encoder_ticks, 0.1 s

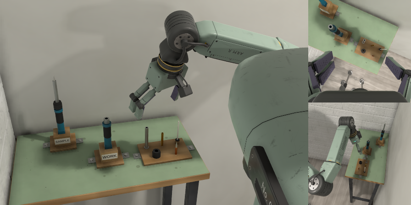R joints 25 101 -63 120 -84 98 -119, 585 273 202, 27 21 -94, 61 -79 0, 119. Torso joints 612. Base. Camera -206 294 692, 85 -2 -52, -1 -100 2
2328,3197,1331,3415,1094,3159,690,119,612,0,0,2048

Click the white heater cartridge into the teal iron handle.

2367,3177,1311,3419,1072,3154,686,79,612,0,0,2048
